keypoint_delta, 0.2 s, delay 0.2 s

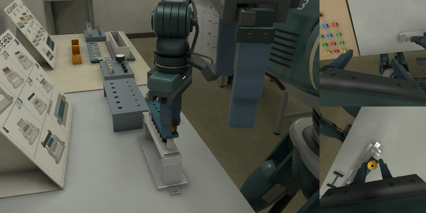R 24 310 525, 0 100 0, -41 0 -91, 36. L 73 117 277, 0 100 0, 7 0 100, 110. Base. Camera 458, 0 46 89, 100 0 0

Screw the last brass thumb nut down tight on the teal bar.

R501500501488500502509500495 L500500501
